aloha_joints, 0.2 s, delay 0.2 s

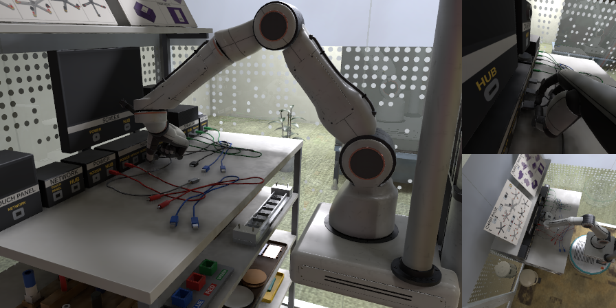R joints -4 31 96 -78 65 132, 738 -133 10, 45 -14 -88, -17 -98 7, 0, tips 24 54 153, 32 73 155, 9 62 96, -14 58 85, -30 57 77. Torso joints 442. Base. Camera 2 884 415, 39 -87 -30, -91 -41 -1
[-0.064, 0.539, 1.671, -1.363, 1.139, 2.302, 0.00, 0.024, 0.054, 0.153, 0.032, 0.073, 0.155, 0.009, 0.062, 0.096, -0.014, 0.058, 0.085, -0.030, 0.057, 0.077, 0.442, 0.000, 0.000, 0.000]

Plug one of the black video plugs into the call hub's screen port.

[-0.068, 0.546, 1.656, -1.364, 1.140, 2.292, 0.00, 0.026, 0.067, 0.147, 0.030, 0.060, 0.148, 0.009, 0.062, 0.090, -0.015, 0.060, 0.080, -0.030, 0.059, 0.073, 0.442, 0.000, 0.000, 0.001]
